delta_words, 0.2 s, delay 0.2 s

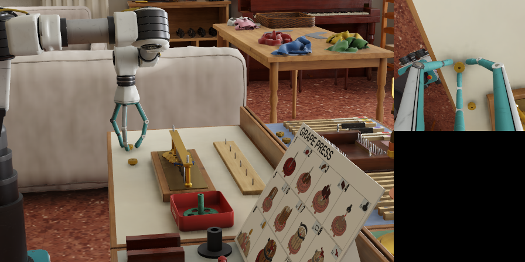R -233 601 2064, 0 100 0, 81 0 -59, 38, tips 0 -26 199, 22 13 199, -21 13 199. Camera 616, 0 26 97, 100 2 0

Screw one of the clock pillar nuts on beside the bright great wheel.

R right 0 close 9t500505500i495497500m503498500
